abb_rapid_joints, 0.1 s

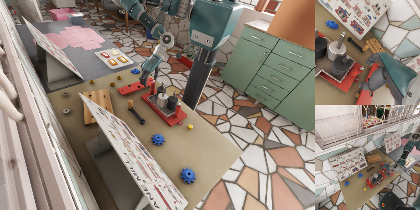R joints 102 36 -126 138 38 -80 117, 408 -68 99, 1 -3 -100, 100 -5 2, 65, tips 15 7 125, 24 87 126, 6 87 126, -10 41 61, -22 39 56. Torso joints 710. Base. Camera 913 372 592, -58 -41 -71, -67 74 11
MoveAbsJ [102.5,36.1,-126.1,138.3,38.1,-79.6,117.2], vmax, fine, tool0;
g_MoveTo 64.8;
Set_thumb [15.3,6.9,124.7];
Set_index [23.8,86.8,125.5];
Set_middle [6.5,86.6,125.7];
Set_ring [-9.8,40.8,60.9];
Set_little [-21.8,39.2,55.9];
Set_torso [710.3];
Set_base [0.0,0.0,0.0];

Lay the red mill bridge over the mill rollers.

MoveAbsJ [101.0,53.0,-127.3,138.1,30.4,-58.1,86.7], vmax, fine, tool0;
g_MoveTo 74.4;
Set_thumb [15.4,2.3,124.6];
Set_index [23.7,90.8,125.4];
Set_middle [6.4,90.7,125.6];
Set_ring [-9.8,38.8,63.7];
Set_little [-20.8,39.1,57.5];
Set_torso [708.9];
